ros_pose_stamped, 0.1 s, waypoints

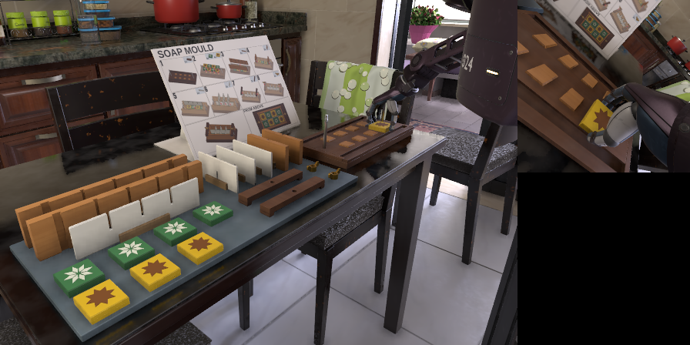R 47 -662 799, 1 3 -100, 77 -64 -2, 49, tips 13 9 104, 18 71 105, 3 71 105, -10 70 102, -23 67 92. Base. Camera 349 471 1166, 4 -91 -42, -100 -4 -1
pose: {position: {x: 0.0474, y: -0.6617, z: 0.7990}, orientation: {x: -0.904, y: -0.426, z: -0.009, w: 0.014}}
gripper: {position: 0.0493}
thumb: {thumb_x: 0.0130, thumb_y: 0.0088, thumb_z: 0.1045}
index: {index_x: 0.0175, index_y: 0.0708, index_z: 0.1054}
middle: {middle_x: 0.0034, middle_y: 0.0707, middle_z: 0.1052}
ring: {ring_x: -0.0105, ring_y: 0.0703, ring_z: 0.1022}
little: {little_x: -0.0230, little_y: 0.0666, little_z: 0.0916}
base: {forward: 0.0000, left: 0.0000, turn_left: 0.000}

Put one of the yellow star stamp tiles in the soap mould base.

pose: {position: {x: 0.0476, y: -0.6610, z: 0.7983}, orientation: {x: -0.904, y: -0.426, z: -0.009, w: 0.014}}
gripper: {position: 0.0552}
thumb: {thumb_x: 0.0130, thumb_y: 0.0053, thumb_z: 0.1045}
index: {index_x: 0.0175, index_y: 0.0749, index_z: 0.1054}
middle: {middle_x: 0.0034, middle_y: 0.0748, middle_z: 0.1051}
ring: {ring_x: -0.0105, ring_y: 0.0744, ring_z: 0.1022}
little: {little_x: -0.0225, little_y: 0.0707, little_z: 0.0917}
base: {forward: -0.0002, left: -0.0004, turn_left: 0.000}
